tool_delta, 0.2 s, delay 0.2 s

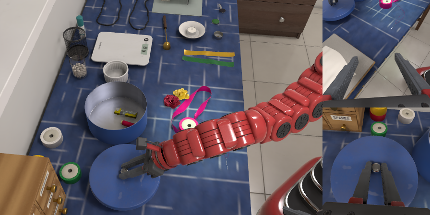R -78 866 452, -70 71 9, 13 0 99, 20. L 293 811 292, -47 66 58, 79 2 61, 80. Camera 944, 2 79 62, 100 -3 0

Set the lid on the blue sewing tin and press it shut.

R565559463494501505480 L500500500500500500500
